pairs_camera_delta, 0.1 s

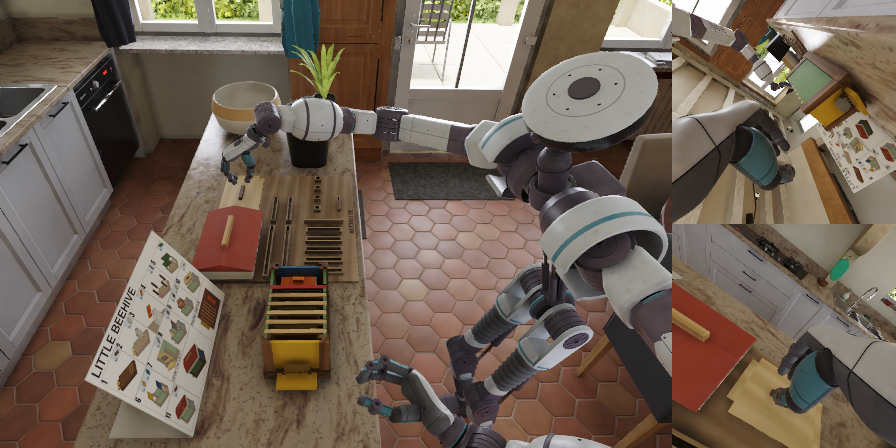R -342 -163 1552, -1 75 66, -100 4 -6, 24, tips 22 36 153, 30 80 155, 6 80 154. L 62 336 882, -97 -19 -18, -1 71 -70, 26, tips 21 -35 153, 29 -81 154, 6 -81 155. Base. Camera 1986, 2 -75 -66

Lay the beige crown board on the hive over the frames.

R: position x=-14 y=-2 z=+47 rotation rx=+0.2 ry=+1.8 rz=+2.1 thumb thumb_x=+0 thumb_y=+0 thumb_z=+0 index index_x=+0 index_y=+0 index_z=+0 middle middle_x=+0 middle_y=+0 middle_z=+0 | L: position x=+0 y=+0 z=+0 grip=+1 thumb thumb_x=+0 thumb_y=+1 thumb_z=+1 index index_x=+0 index_y=+1 index_z=+0 middle middle_x=+0 middle_y=+0 middle_z=+0 | base forward=+0 left=+0 turn_left=+0.0
